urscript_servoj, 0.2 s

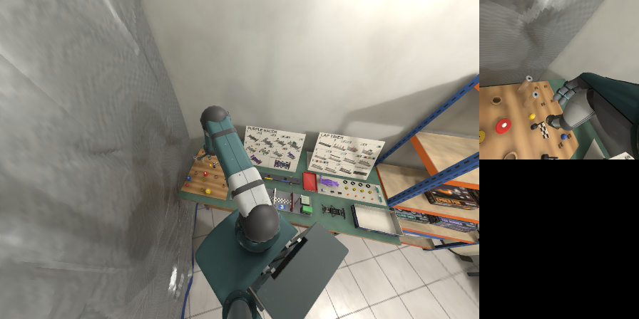R joints 16 66 94 -20 4, 650 -151 177, 7 2 -100, 94 -32 6, 34, tips 14 22 124, 24 71 125, 6 71 125. Torso joints 910. Base. Camera -4 125 1053, 45 -38 -81, -65 -76 0
servoj([0.2783, 1.1531, 1.6365, -0.3533, 0.0639])
rq_move(164)
set_thumb([0.014, 0.022, 0.124])
set_index([0.024, 0.071, 0.125])
set_middle([0.006, 0.071, 0.125])
set_torso([0.910])
set_base([0.000, 0.000, 0.0000])

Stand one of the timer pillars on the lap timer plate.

servoj([0.2264, 1.2647, 1.4017, -0.2106, -0.0017])
set_thumb([0.015, 0.022, 0.124])
set_index([0.024, 0.072, 0.125])
set_base([0.000, 0.000, 0.0005])
